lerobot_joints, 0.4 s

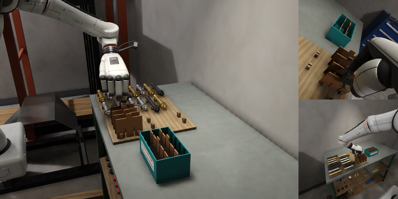R joints -16 20 99 -67 100 96, 572 -7 111, -2 -7 -100, -15 -99 7, 0, tips 22 57 176, 23 76 178, 9 62 96, -14 57 85, -30 57 77. Torso joints 497. Base. Camera 284 -982 553, 35 85 -40, 92 -39 -3
{"j1.pos": -15.7, "j2.pos": 19.7, "j3.pos": 99.2, "j4.pos": -67.5, "j5.pos": 99.8, "j6.pos": 95.6, "grip.pos": 0, "thumb_x.pos": 21.6, "thumb_y.pos": 57.1, "thumb_z.pos": 176.0, "index_x.pos": 23.4, "index_y.pos": 75.6, "index_z.pos": 178.0, "middle_x.pos": 9.0, "middle_y.pos": 61.9, "middle_z.pos": 95.6, "ring_x.pos": -13.7, "ring_y.pos": 57.4, "ring_z.pos": 85.3, "little_x.pos": -30.0, "little_y.pos": 57.2, "little_z.pos": 77.1, "t1.pos": 496.8, "forward.pos": 0.0, "left.pos": 0.0, "turn_left.pos": 0.0}

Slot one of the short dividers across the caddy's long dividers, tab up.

{"j1.pos": -15.6, "j2.pos": 17.4, "j3.pos": 96.4, "j4.pos": -69.8, "j5.pos": 105.3, "j6.pos": 90.0, "grip.pos": 0, "thumb_x.pos": 22.5, "thumb_y.pos": 70.4, "thumb_z.pos": 171.2, "index_x.pos": 25.9, "index_y.pos": 60.8, "index_z.pos": 172.3, "middle_x.pos": 9.0, "middle_y.pos": 62.0, "middle_z.pos": 90.9, "ring_x.pos": -14.6, "ring_y.pos": 58.5, "ring_z.pos": 80.6, "little_x.pos": -30.2, "little_y.pos": 58.4, "little_z.pos": 73.6, "t1.pos": 496.8, "forward.pos": 0.0, "left.pos": 0.2, "turn_left.pos": 0.0}
